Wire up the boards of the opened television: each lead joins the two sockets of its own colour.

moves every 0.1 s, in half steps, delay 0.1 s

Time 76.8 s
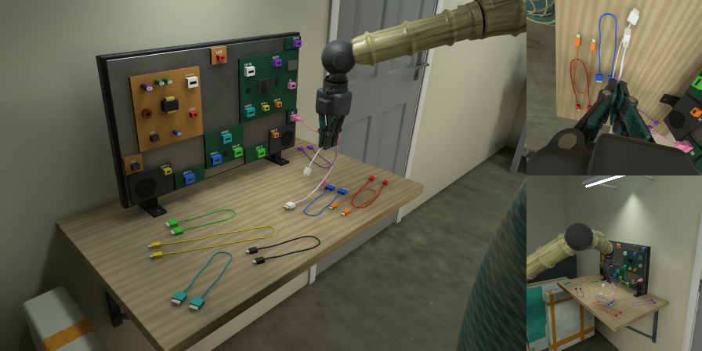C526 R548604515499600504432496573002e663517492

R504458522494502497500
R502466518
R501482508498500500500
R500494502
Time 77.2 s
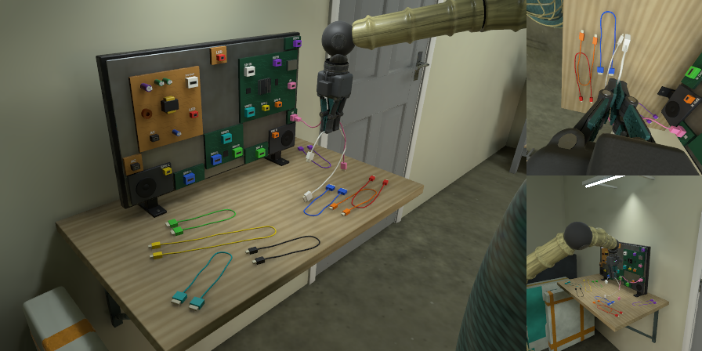C526 R549596520500600500432500574002e664516491

hold
hold
hold
hold
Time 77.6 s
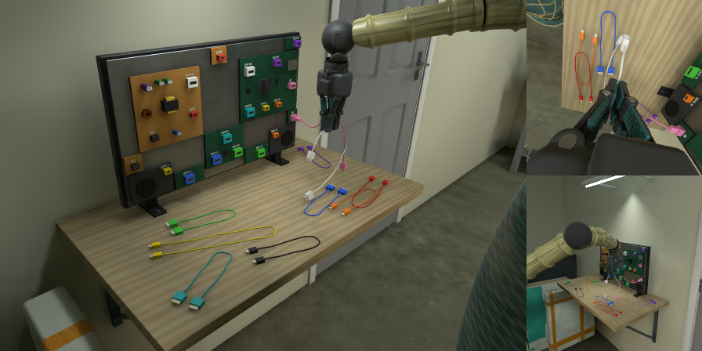C526 R549596520500600500432500573002e664516491

hold
hold
hold
hold
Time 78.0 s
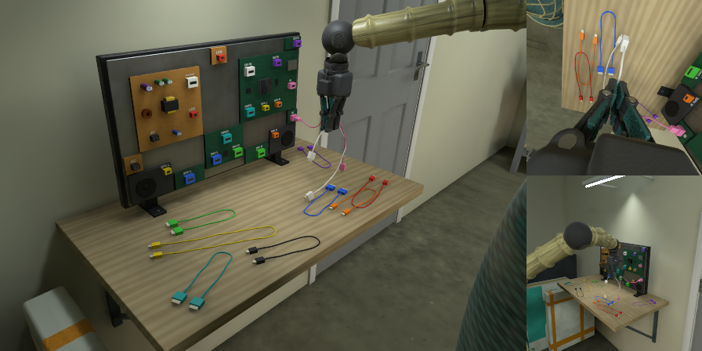C526 R549596520500600500432500573002e664516491

hold
hold
hold
R485476489509500489500
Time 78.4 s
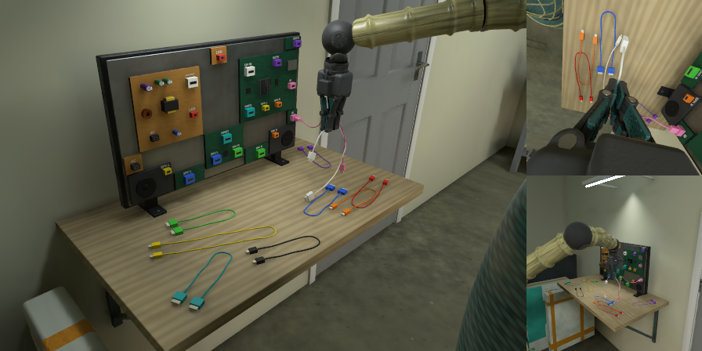C526 R549596520500600500432500573002e664516491

R470452477518500479500e434448470
R463438469524494476500e425440459
R469436469524486476500e434442456
R484444477524478480500e451450458
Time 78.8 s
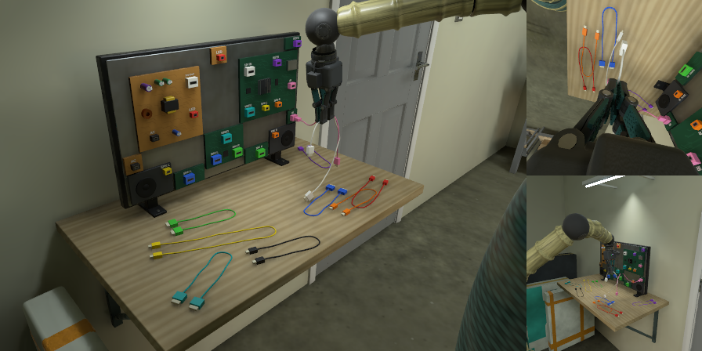C526 R543586515514598513430500571002e653507486

R496458480521470484500e477462466
R512474479517458487500e514476479
R530486481515442489500e551488492
R547494486512426495500e592506504
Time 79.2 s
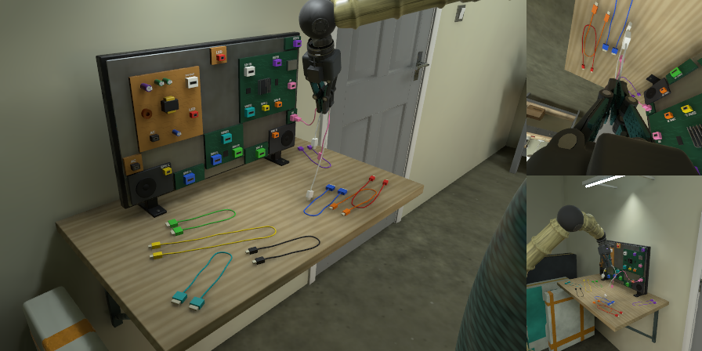C526 R544578511518593533413500549002e649499479

R555498491510414497500e623524513
R556498497508412499500e637546518
R552498504506414501500e639562520
R547500514504422500500e629572519
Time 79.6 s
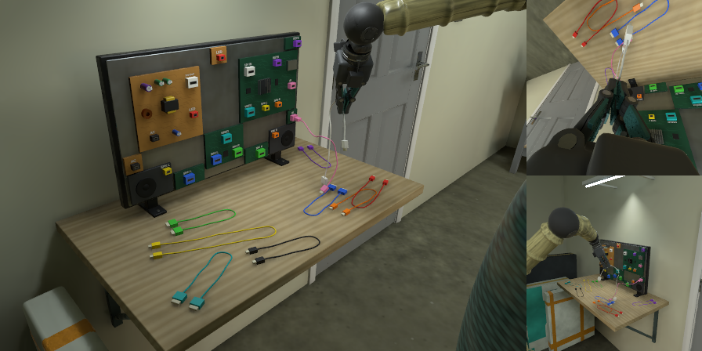C526 R555577509494589544401500486002e674503480

R542502520502428500500e611576518
R536502525502434500500e597578514
R530500529502438500500e581576511
R526500528500442500500
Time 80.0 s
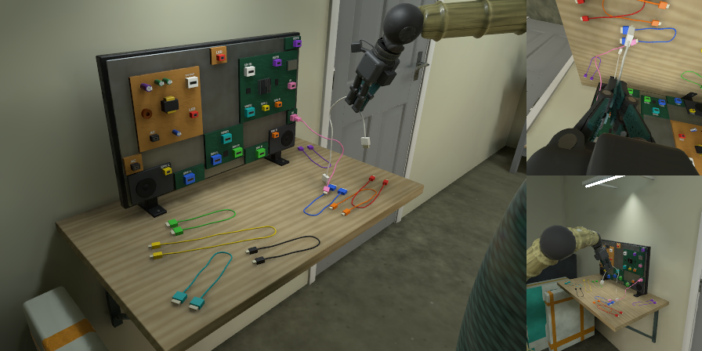C526 R564577514471588536422500437002e699520484

R520500526500448500500
R514500521502458500500
R511500517502468500500
R505500508500482500500
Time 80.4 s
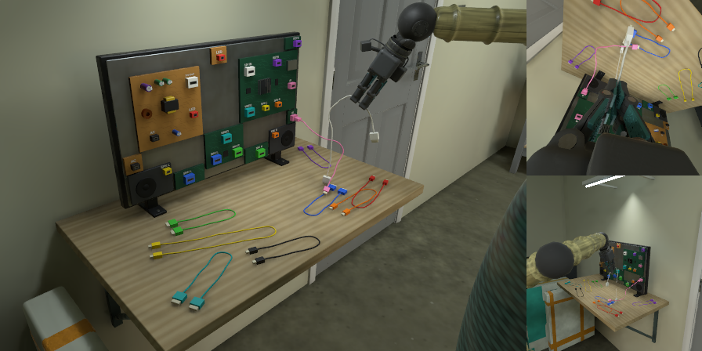C526 R569578520459588524449500414002e710532485

R500498502500494500500
R498498498
hold
hold
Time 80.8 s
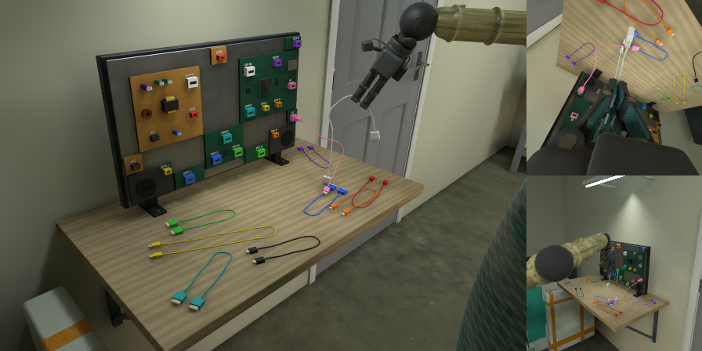C526 R569578520458588522454500411002e711534486

hold
hold
hold
hold
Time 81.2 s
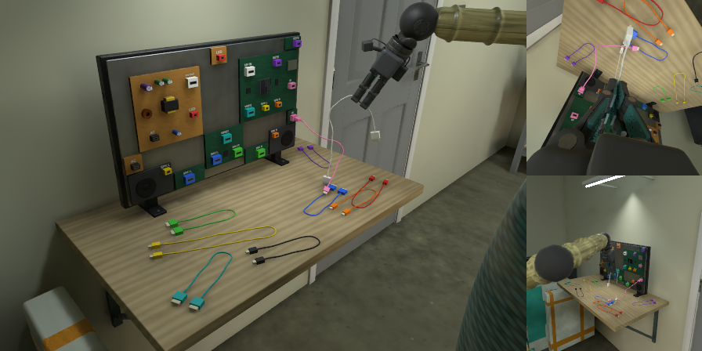C526 R569578520458588522454500411002e711534486

hold
R479500508500500498500
R461502513498500498500
R452510502498500496500
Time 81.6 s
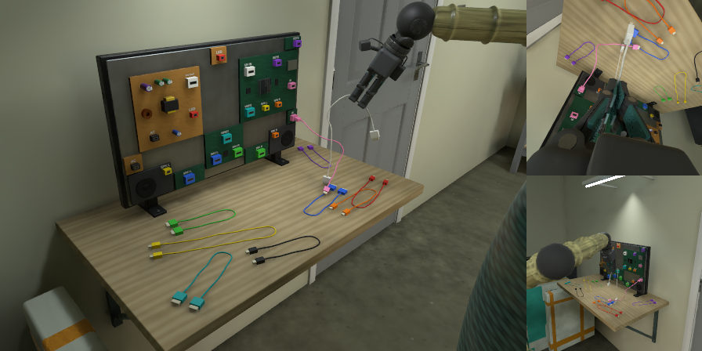C526 R567577522459589521454500411002e709533486

R455520486499502494500e451480514
R453532468497502492500e444480515
R445546457495504492500e435476514
R434554448493504489500e419470513
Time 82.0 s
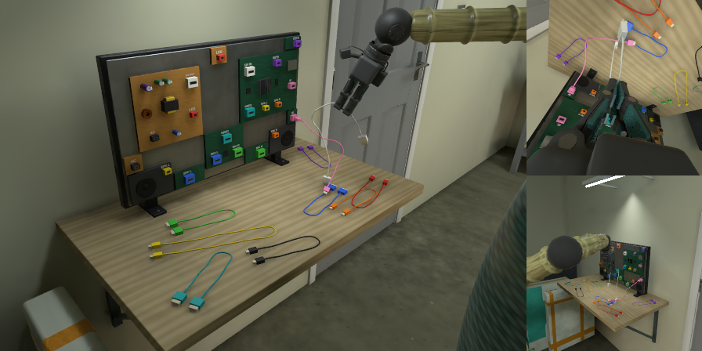C526 R556583518464591520453500412002e698528489

R429558440493504487500e402470514
R425562435491506485500e389472512
R421562433491506485500e381476510
R417564435491506485500e375482507
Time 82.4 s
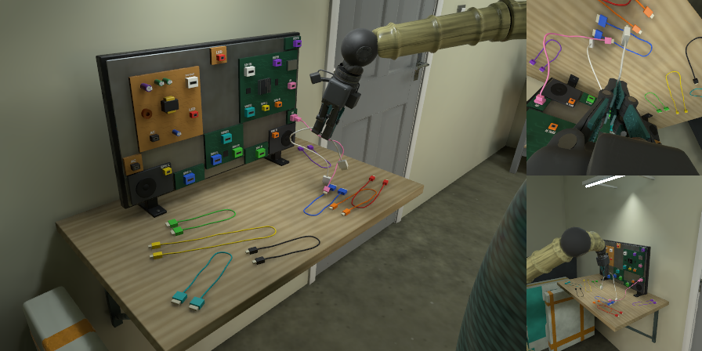C526 R540597505475596515449500414002e677521492

R417564437491508485500e371490505
R417566439491508487500
R422568445491508487500
R446570455489508487500
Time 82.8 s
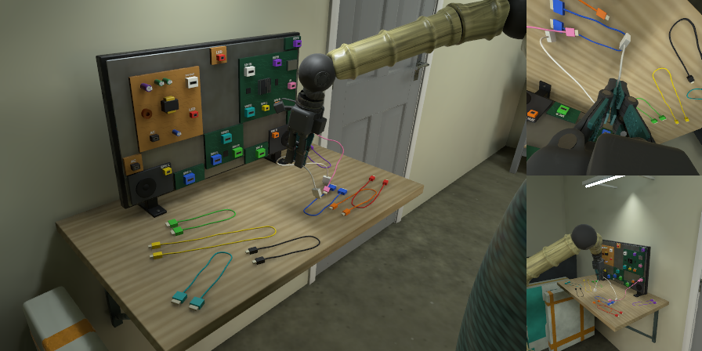C526 R522612491487599510444501417002e648518493

R469572467489508489500e429530506
R488574477491506489500e451536512
R500576480493504489500e461536513
R505572486495502492500
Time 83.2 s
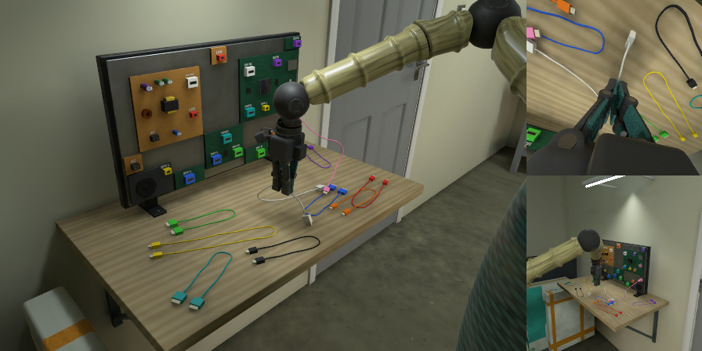C526 R516628484496600503440500420002e630524494

R509566493495500494500
R508554499
R504542500500500500522
R502522498
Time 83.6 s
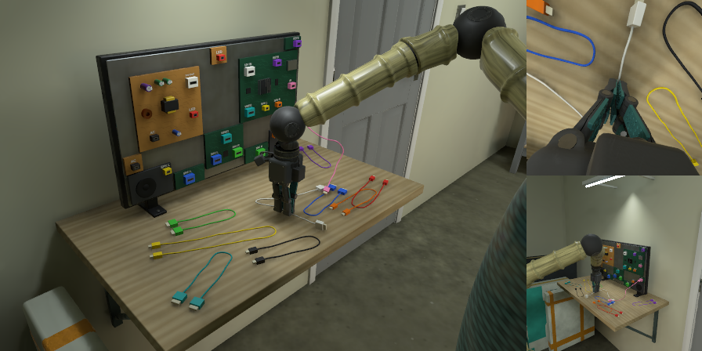C526 R517642483500600500440500420002e624530496

R500506498
hold
hold
hold
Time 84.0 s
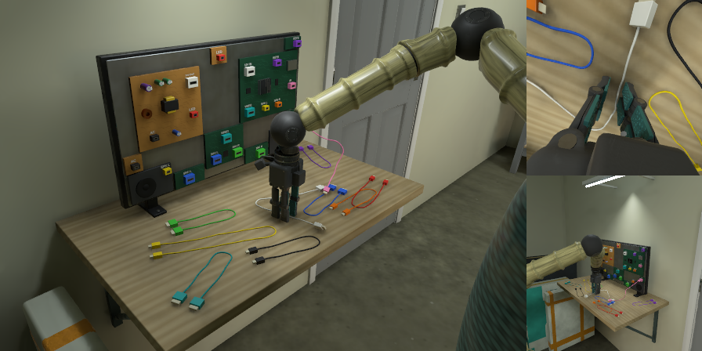C526 R517644483500600500440500420025e623531497

hold
hold
hold
hold
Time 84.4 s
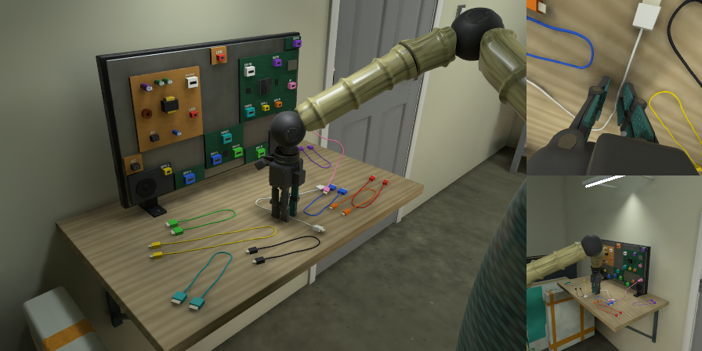C526 R517644483500600500440500420025e623531497

hold
hold
hold
R500474500e512494499
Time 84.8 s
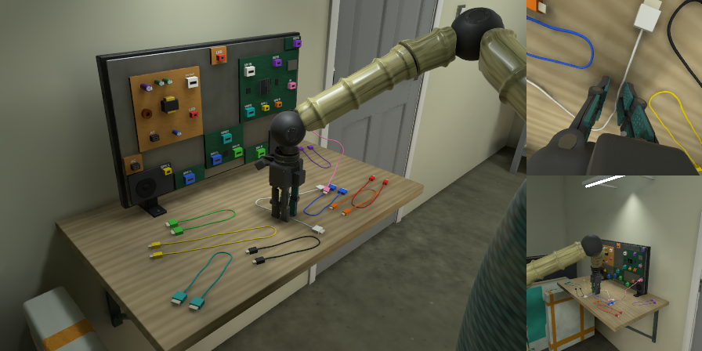C526 R517643483500600500440500420025e624531497

R500444500500502500500e518482496
R504418502502514500500e521460486
R511410511504528498494e522444476
R535430539508548497500e536446477
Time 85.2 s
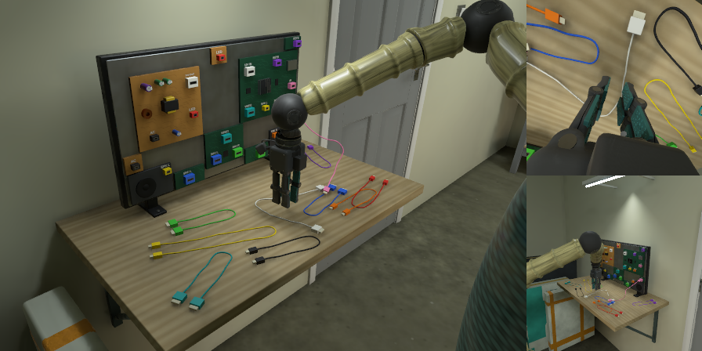C526 R518630483500600501434501425025e627527495

R560458569512568495500e546452480
R575482585516578497500e546458482
R575496587520582500500e540460481
R573504585520584502500e534464481
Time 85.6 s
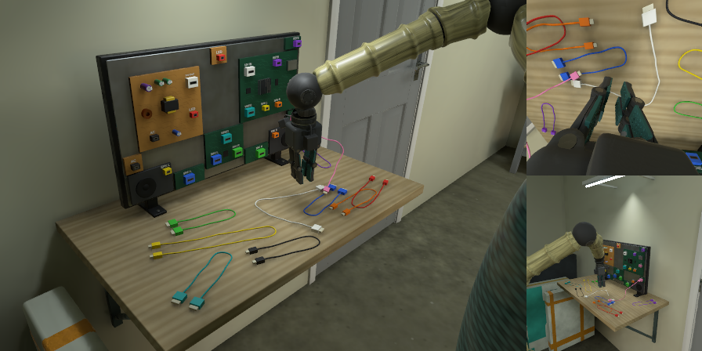C526 R531622499505599510406508468019e636516491

R573508585522584504500e530468481
R573512585522578506500e527476484
R569516582521568508500e523482490
R556526567516548505500e514494497
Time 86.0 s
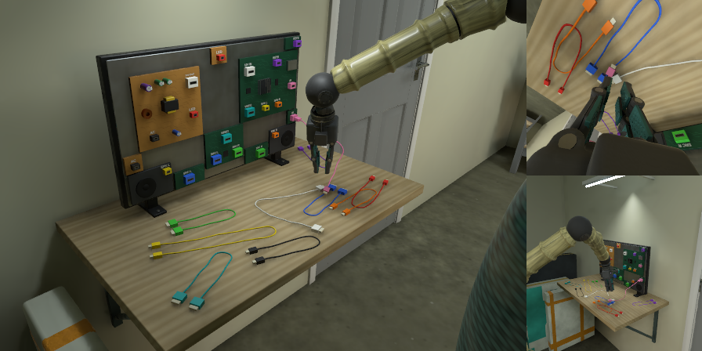C526 R547624517511597520404504529019e644509487

R540534548510530503500e504504504
R521540530506514501500e495512508
R509536515e491514509
R504520504e494510505
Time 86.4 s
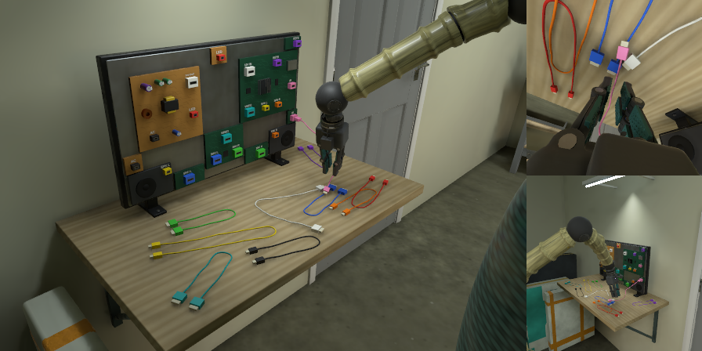C526 R555632526513596524412500548019e646510488

R500506500
hold
hold
R502512502
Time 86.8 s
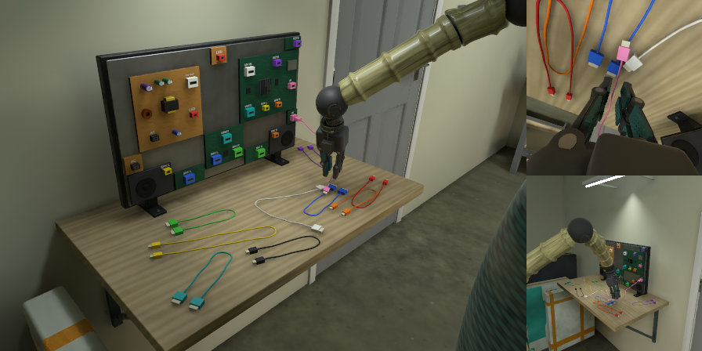C526 R555633527513596525412500547019e645511488

R504522504
R501522506
R501518506
R502512502
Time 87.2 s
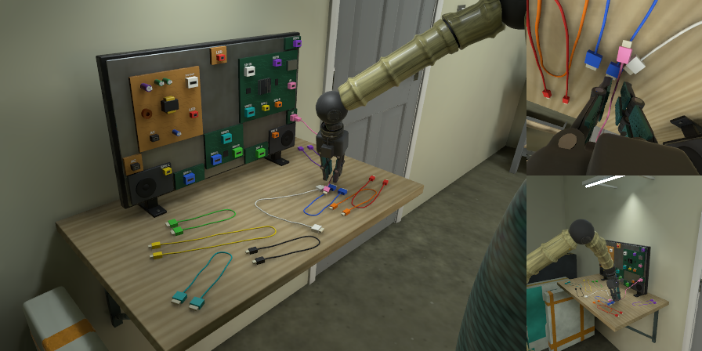C526 R556638528513596525412500547019e644513489

R502506500
R500502500
hold
R500500500500502500482
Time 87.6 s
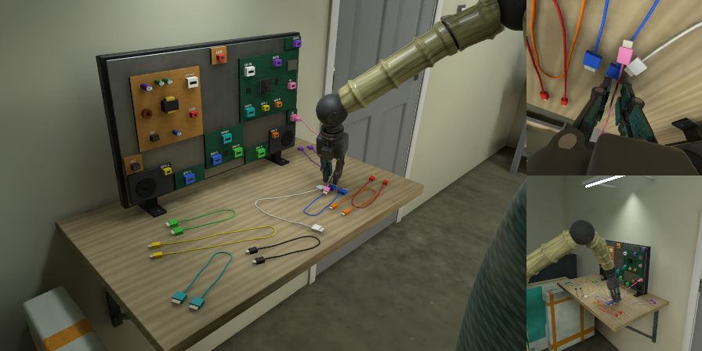C526 R556639528513596525412500547019e644513490

hold
R500500500500500500500
hold
R498490498500504500500
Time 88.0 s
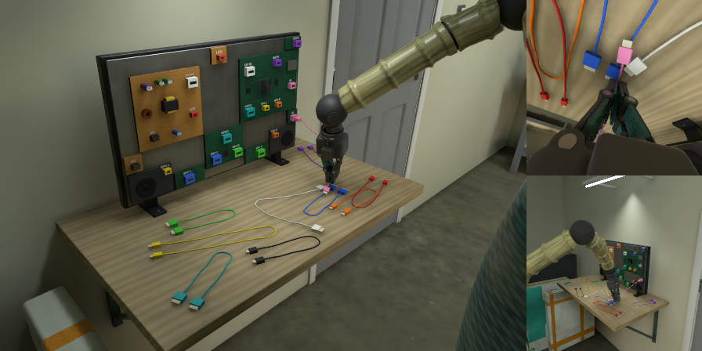C526 R556639528513596525412500548002e643514490

R494472497498510502500e508494497
R480462500496516504500e502496498
R457464504494522505500e480502500
R435478506494528505500e454510502
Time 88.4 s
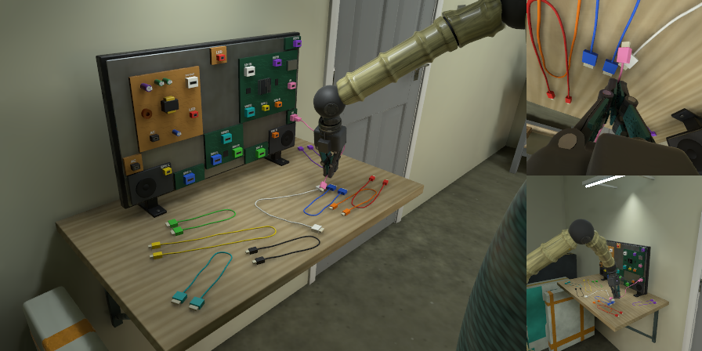C526 R553633528514597521417499556002e644513489

R419496507493532507500
R421516507493530507500
R435532506493528507500
R455540506493524507500
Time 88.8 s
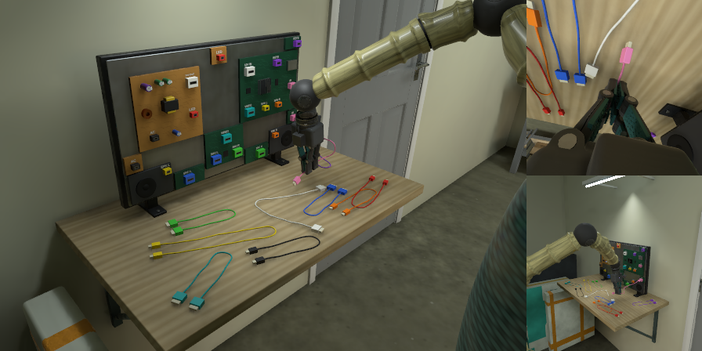C526 R536634530513598513432500573002e631517490

R474540504495518506500
R486530501498512504528
hold
hold
